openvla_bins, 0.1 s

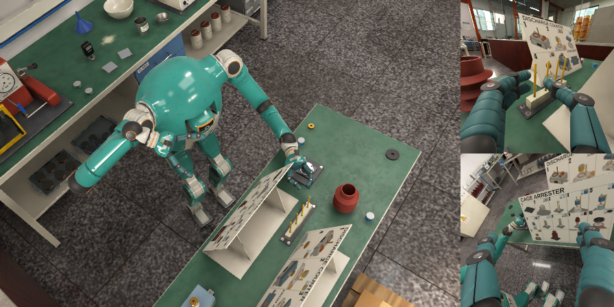R -127 7 1426, 89 35 29, -32 94 -16, 126, tips 0 -75 146, 12 74 147, -12 74 147. L 298 130 1615, 19 80 -57, -98 21 -3, 20, tips 0 19 145, 12 -18 147, -12 -18 147. Base. Camera 1531, -8 -57 -82

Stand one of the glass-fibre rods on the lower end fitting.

128 128 128 128 128 128 255 128 128 128 128 128 128 128 128 128 131 136 123 128 128 128 39 128 128 128 128 128 128 128 128 128 128 128 128
